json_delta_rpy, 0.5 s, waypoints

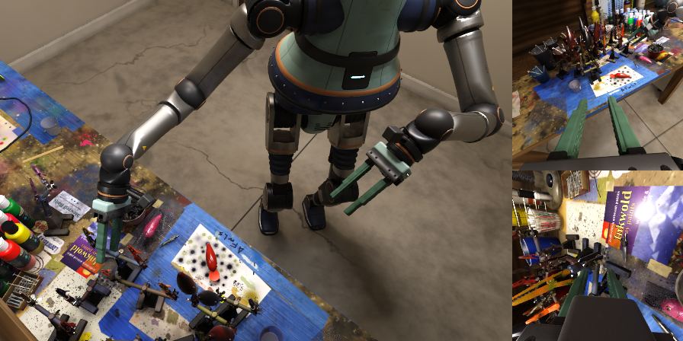R 463 -645 70, 65 -24 -72, -60 42 -68, 31. L 474 -125 238, 35 -75 -57, -93 -36 -9, 34. Camera 785 -380 842, -55 12 -82, 14 99 5

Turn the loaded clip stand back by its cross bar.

{"right": {"position": {"x": -39.1, "y": 15.6, "z": 48.0}, "rotation": {"roll": 0.3, "pitch": -1.7, "yaw": 1.4}, "grip": 0.65}, "left": {"position": {"x": 0.1, "y": 0.0, "z": -0.1}}}
